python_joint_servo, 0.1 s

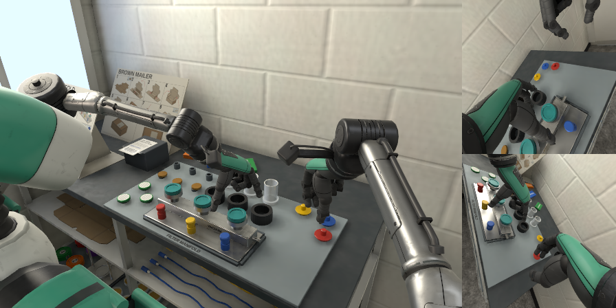R joints 132 74 -103 108 109 -68 -7, 493 -259 186, 1 0 -100, 75 66 0, 34, tips 15 22 124, 24 71 126, 6 72 125, -10 40 66, -22 39 60. L joints 126 22 -103 103 82 -60 59, 497 -69 128, 0 0 -100, -88 47 0, 71, tips 15 12 123, 16 -105 124, 6 -43 77, -10 -39 70, -22 -38 63. Torso joints 219. Base. Camera -7 -434 564, 71 54 -45, 59 -81 -2
right.servo_j([2.302, 1.293, -1.797, 1.882, 1.897, -1.191, -0.128])
right.gripper.move(0.034)
right.move_thumb(0.015, 0.022, 0.124)
right.move_index(0.024, 0.071, 0.126)
right.move_middle(0.006, 0.072, 0.125)
right.move_ring(-0.010, 0.040, 0.066)
right.move_little(-0.022, 0.039, 0.060)
left.servo_j([2.191, 0.388, -1.800, 1.802, 1.430, -1.046, 1.028])
left.gripper.move(0.071)
left.move_thumb(0.015, 0.012, 0.123)
left.move_index(0.016, -0.105, 0.124)
left.move_middle(0.006, -0.043, 0.077)
left.move_ring(-0.010, -0.039, 0.070)
left.move_little(-0.022, -0.038, 0.063)
torso.move(0.219)
base.move(0.000, 0.000, 0.000)

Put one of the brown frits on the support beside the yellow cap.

right.move_thumb(0.015, 0.023, 0.124)
right.move_index(0.024, 0.071, 0.125)
right.move_middle(0.006, 0.071, 0.125)
right.move_little(-0.021, 0.039, 0.060)
left.move_thumb(0.015, 0.011, 0.124)
left.move_index(0.015, -0.104, 0.124)
left.move_middle(0.007, -0.044, 0.074)
left.move_ring(-0.010, -0.040, 0.067)
left.move_little(-0.021, -0.039, 0.061)
